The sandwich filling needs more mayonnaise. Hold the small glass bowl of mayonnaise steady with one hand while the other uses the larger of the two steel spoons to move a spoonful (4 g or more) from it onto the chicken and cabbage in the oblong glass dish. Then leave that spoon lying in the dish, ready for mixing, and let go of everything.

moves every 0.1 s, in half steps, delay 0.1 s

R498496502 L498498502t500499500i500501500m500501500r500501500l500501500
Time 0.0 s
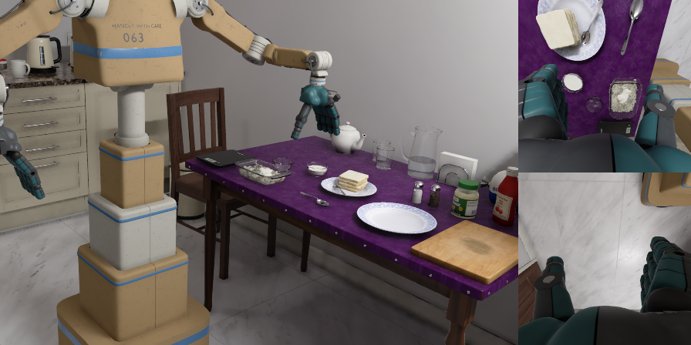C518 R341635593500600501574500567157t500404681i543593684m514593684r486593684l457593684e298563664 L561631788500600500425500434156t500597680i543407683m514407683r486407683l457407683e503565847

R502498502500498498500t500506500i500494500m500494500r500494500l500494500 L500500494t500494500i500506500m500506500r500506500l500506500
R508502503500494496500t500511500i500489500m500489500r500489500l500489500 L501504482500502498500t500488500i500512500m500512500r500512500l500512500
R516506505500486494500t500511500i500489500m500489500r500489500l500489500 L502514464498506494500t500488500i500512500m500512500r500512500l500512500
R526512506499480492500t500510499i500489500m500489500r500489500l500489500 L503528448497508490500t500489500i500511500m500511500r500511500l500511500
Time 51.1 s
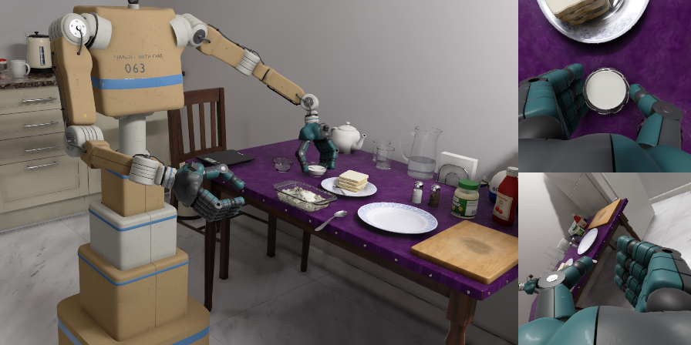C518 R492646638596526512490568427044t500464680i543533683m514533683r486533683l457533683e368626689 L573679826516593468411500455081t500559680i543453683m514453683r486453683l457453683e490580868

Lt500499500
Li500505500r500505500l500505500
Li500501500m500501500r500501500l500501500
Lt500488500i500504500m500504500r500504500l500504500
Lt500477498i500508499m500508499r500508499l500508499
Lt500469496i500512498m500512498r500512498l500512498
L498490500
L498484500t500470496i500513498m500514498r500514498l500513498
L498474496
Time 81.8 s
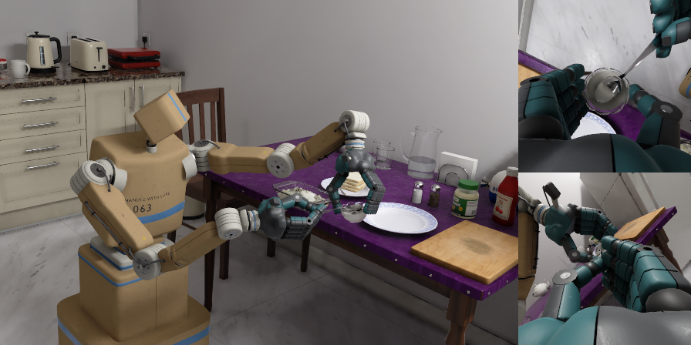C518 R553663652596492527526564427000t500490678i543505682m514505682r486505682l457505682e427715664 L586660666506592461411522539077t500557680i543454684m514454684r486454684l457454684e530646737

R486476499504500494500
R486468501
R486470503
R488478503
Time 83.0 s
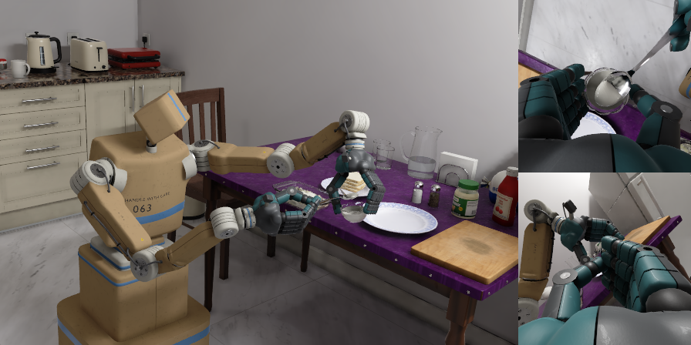C518 R549656652595486527530564429000t500490678i543505682m514505682r486505682l457505682e426716662 L586660666506592461411522539077t500557680i543454684m514454684r486454684l457454684e530646737

hold
hold
R492496501
R488496499
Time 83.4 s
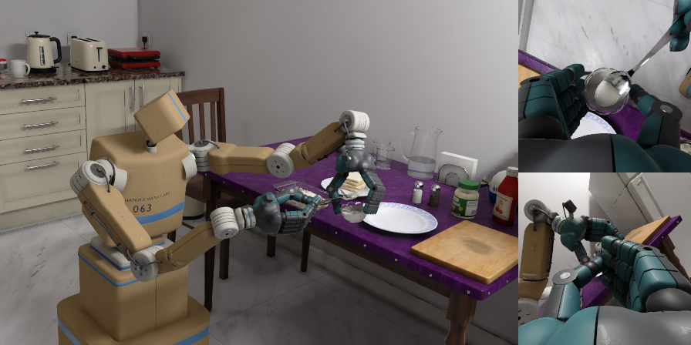C518 R549656652595486527530564429000t500490678i543505682m514505682r486505682l457505682e426716662 L586660666506592461411522539077t500557680i543454684m514454684r486454684l457454684e530646737

R482494495498500502500
R474492494
R465492492498498502500
R461494489498498504500r500486492 L494496504
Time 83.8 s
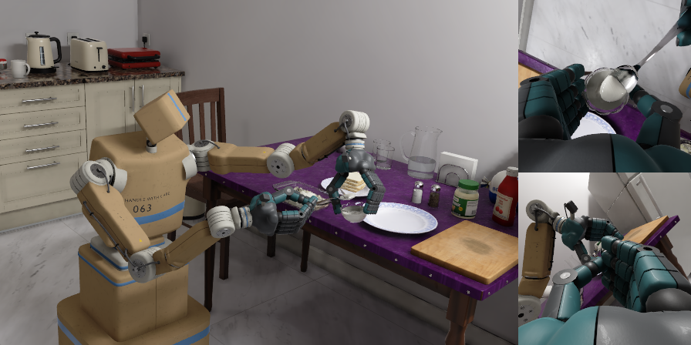C518 R546656651595487527529563428000t500490678i543505682m514505682r486505682l457505682e424717661 L586660666506592461411522539077t500557680i543454684m514454684r486454684l457454684e530646737

R457492487498500504500 L501496508498498500500
R455492491498498504500 L507496516496496500500
R460492497496496506500 L518494527494494500500
R468490502496494506500 L528496536492492501500
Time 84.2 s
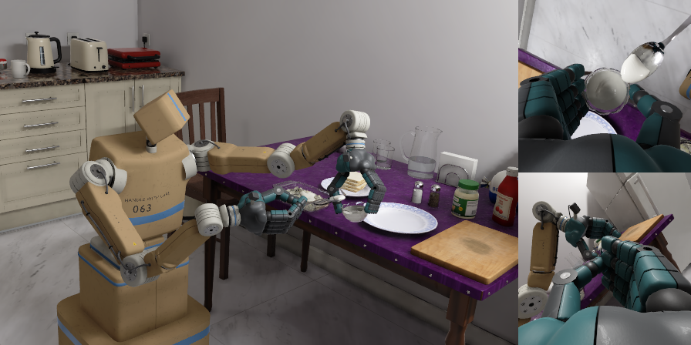C518 R537655648596491528527564428000t500490678i543505682m514505682r486505682l457505682e418718656 L587660667506591460410523538077t500557680i543454684m514454684r486454684l457454684e531647738

R477490512497492508500 L537494548490490501500
R483490519497490508500 L540494555490488501500
R492490529495488510500 L538494562490488503500
R498492534495486510500 L534494564490488503500
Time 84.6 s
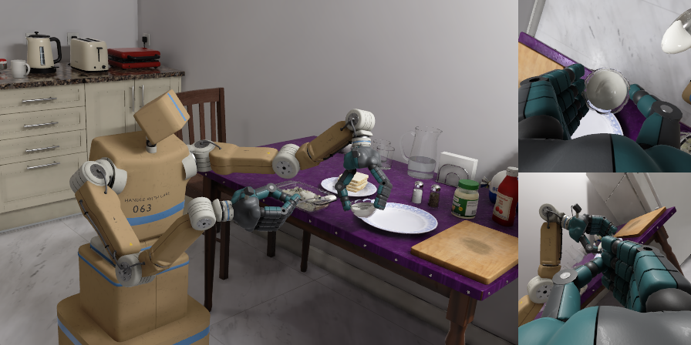C518 R532654650594497533527563428000t500490678i543505682m514505682r486505682l457505682e416716652 L596660676509589455408524530077t500557680i543454684m514454684r486454684l457454684e536649746

R503492540495484512500 L531494568492490503500
R505492542495482512500 L527496570494490502500
R505490542495482512500 L523494571494490502500
R505492542495484512500 L519494573496490500500
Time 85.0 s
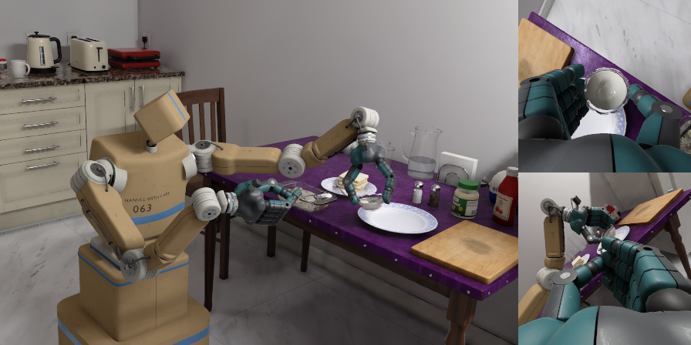C518 R533654658590507544530563428000t500490678i543505682m514505682r486505682l457505682e421710651 L603660690511586450405524521077t500557680i543454684m514454684r486454684l457454684e540653758

R505492542495484512500 L513494573498490500500
R505492542495484512500 L509494574498492502500
R507494544495484514500 L507494574498492502500
R509494545495484514500 L503494576500492502500
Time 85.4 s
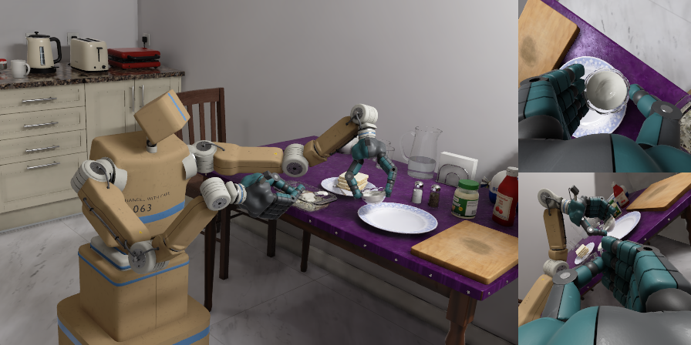C518 R534653667583517554532563430000t500490678i543505682m514505682r486505682l457505682e427703652 L608659705513585449404523514077t500557680i543454684m514454684r486454684l457454684e544656771

R509494545495484512500 L497494576500492502500
R511498545493484513500 L493494575502494502500
R513498549495484512500 L487494573504494502500
R513498549495484512500 L483496573504494502500
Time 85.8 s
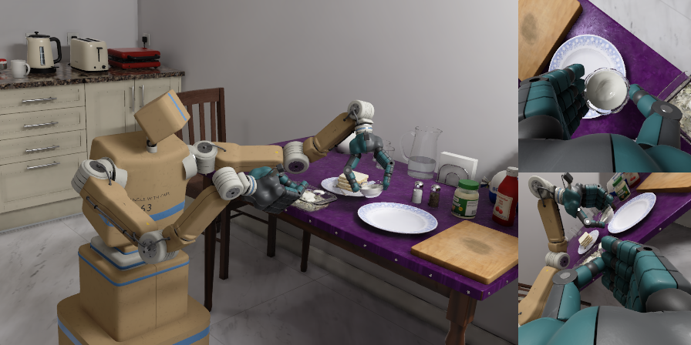C518 R537653677573528562534564431000t500490678i543505682m514505682r486505682l457505682e434695655 L608659722515585450403522508077t500557680i543454684m514454684r486454684l457454684e544657785

R513500549495484512500 L479496572504496502500
R513500549495484512500 L475496570506496502500
R513500549495484512500 L472494560508496501500
R513498549495484512500 L475496550506498502500
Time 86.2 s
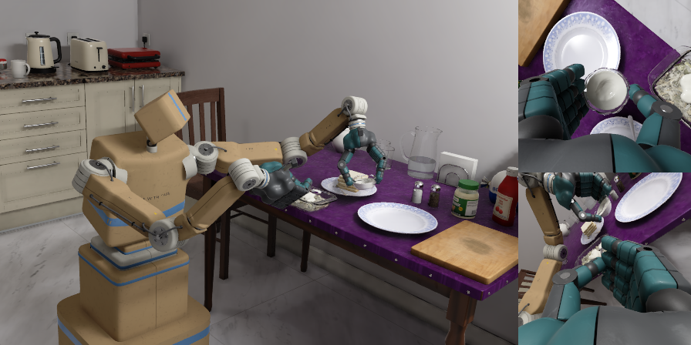C518 R540654688561537570537565433000t500490678i543505682m514505682r486505682l457505682e441687660 L604659737517587454402521505077t500557680i543454684m514454684r486454684l457454684e542657801

R513498545495486510500 L480496535504498502500
R511500541495488510500 L486496525504498502500
R508500534497490508500 L489496513
R506498526496492506500
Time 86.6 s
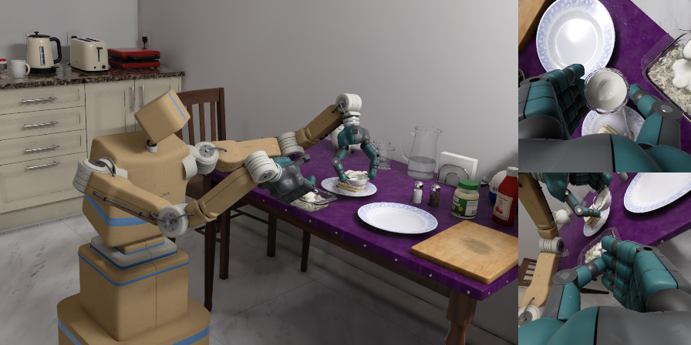C518 R544655698550545574538565435000t500490678i543505682m514505682r486505682l457505682e447677665 L601659745517589458402520504077t500557680i543454684m514454684r486454684l457454684e540654810

R503496518496496504500
R501496514498498502500 L496494500
hold
R496496502t500516493r500485492
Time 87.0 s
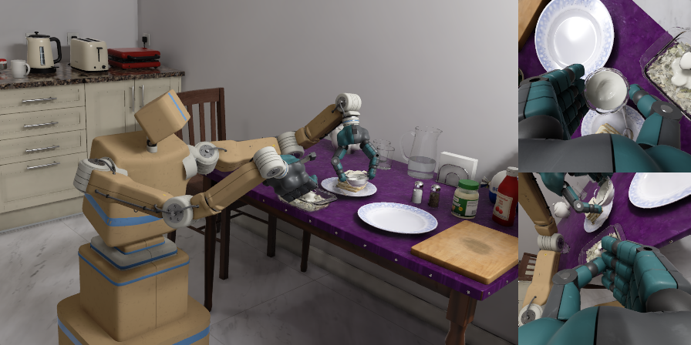C518 R545656703544548575538566435000t500490678i543505682m514505682r486505682l457505682e449672668 L601659745516589458402520504077t500557680i543454684m514454684r486454684l457454684e540654810

R496496500500500500500
hold
hold
R494496500
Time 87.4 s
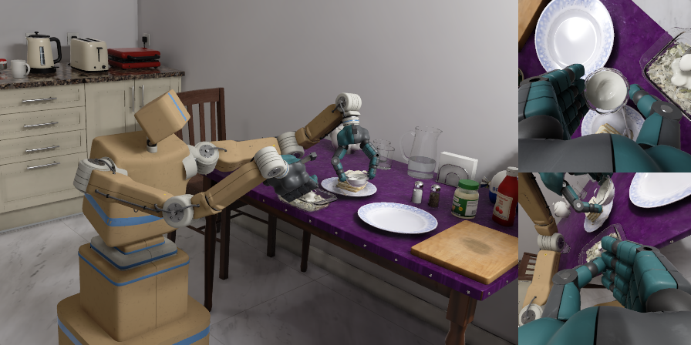C518 R545656703544549575538566435000t500489678i543504682m514504682r486504682l457504682e449671668 L601659745516589458402520504077t500557680i543454684m514454684r486454684l457454684e540654810

hold
hold
R496496502
hold
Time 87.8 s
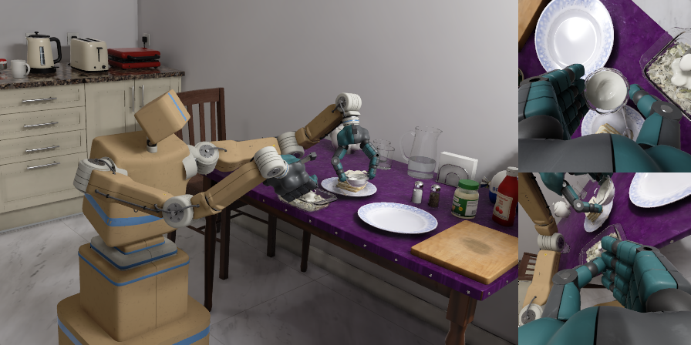C518 R545656703544549575538566435000t500489678i543504682m514504682r486504682l457504682e449672668 L601659745516589458402520504077t500557680i543454684m514454684r486454684l457454684e540654810

hold
hold
hold
hold
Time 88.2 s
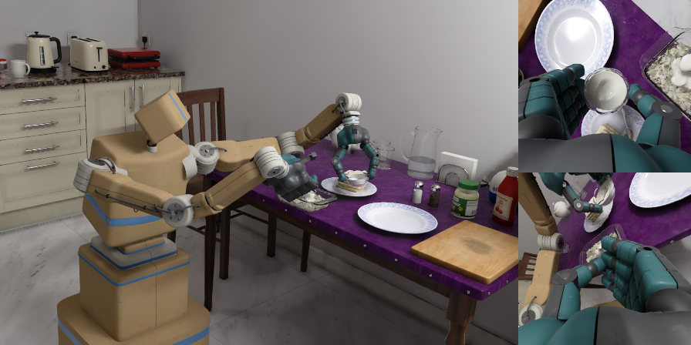C518 R545656703544549575538566435000t500489678i543504682m514504682r486504682l457504682e449672668 L601659745516589458402520504077t500557680i543454684m514454684r486454684l457454684e540654810

hold
hold
hold
R496496500520520533500
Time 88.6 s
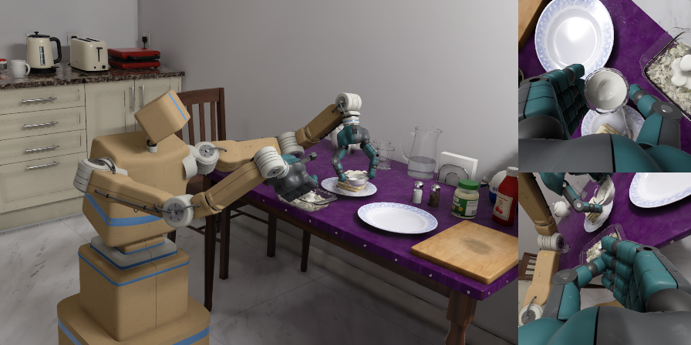C518 R545656703544549575538566435000t500489678i543504682m514504682r486504682l457504682e449672668 L601659745516589458402520504077t500557680i543454684m514454684r486454684l457454684e540654810

R496496500540540565500
R496496500547550579500
R494496500547550579500
R494496502547550579500
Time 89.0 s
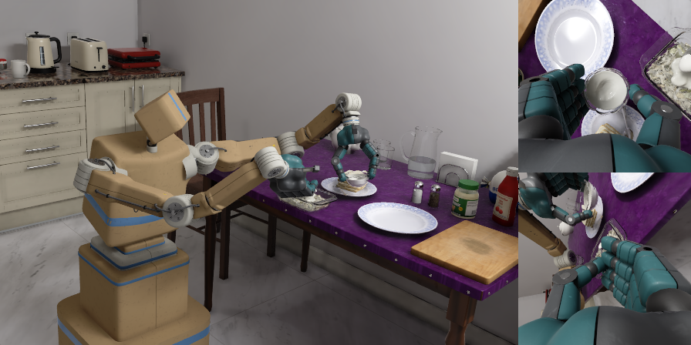C518 R545656703544549576494586449000t500489678i543504682m514504682r486504682l457504682e449671668 L601659745516589458402520504077t500557680i543454684m514454684r486454684l457454684e540654810

R496496502547550579500
R496496502547548579500
R496496500547548579500
R494496500547550579500
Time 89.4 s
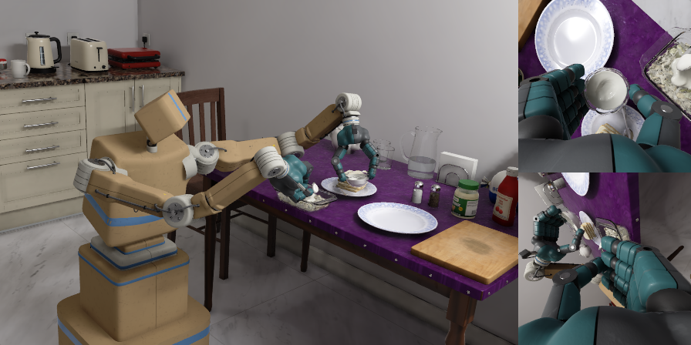C518 R545655703544549576432573492000t500489678i543504682m514504682r486504682l457504682e449671668 L601659745516589458402520504077t500557680i543454684m514454684r486454684l457454684e540654810

R494496500547550577500
R496498500547550577500
R496496500547548579500
R496496502547548579500
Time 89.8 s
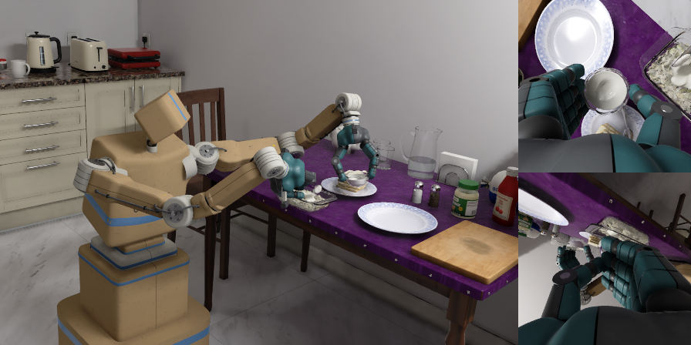C518 R545656703544548575411519541000t500489678i543504682m514504682r486504682l457504682e449672668 L601659745516589458402520504077t500557680i543454684m514454684r486454684l457454684e540654810

R496496502547548579500
R496496502547550579500
R494496500543546573500
R492502501527528544500
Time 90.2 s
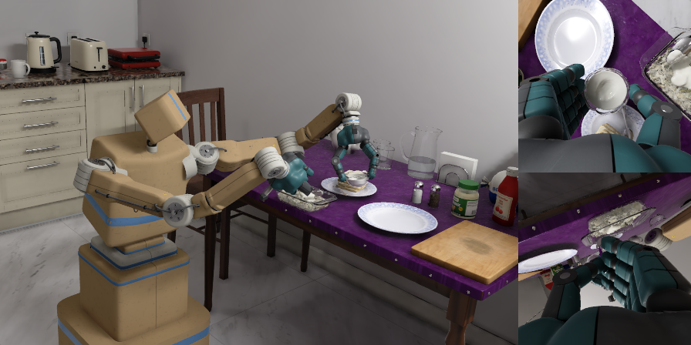C518 R545655703544548576441452565000t500489678i543504682m514504682r486504682l457504682e449671668 L601659745516589458402520504077t500557680i543454684m514454684r486454684l457454684e540654810

R490512499511510517500
R486522497502502502500
R486528497
R488530497
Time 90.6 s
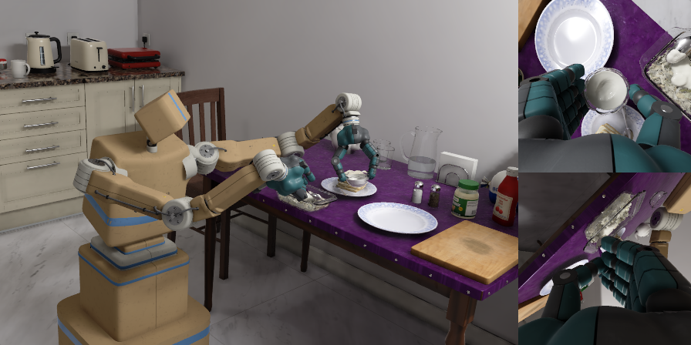C518 R544658702544548576461434565000t500489678i543504682m514504682r486504682l457504682e448675668 L601659745516589458402520504077t500557680i543454684m514454684r486454684l457454684e540654810

R490528499
R494524502502500500500
R498518504
R501512508
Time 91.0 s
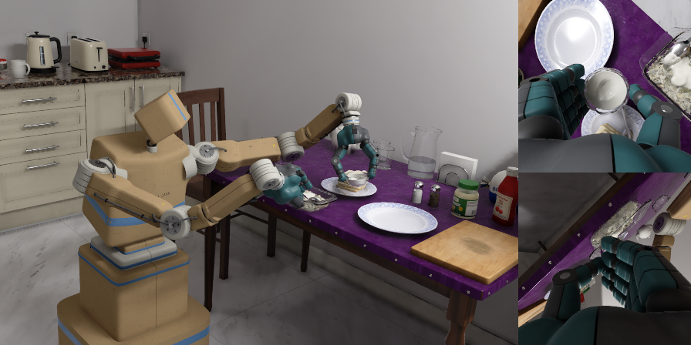C518 R543665702545548576461434564000t500489678i543504682m514504682r486504682l457504682e447682668 L601659745516589458402520504077t500557680i543454684m514454684r486454684l457454684e540654810

R503506510
R503500512500500500500
R503496512
R503490510502500498500
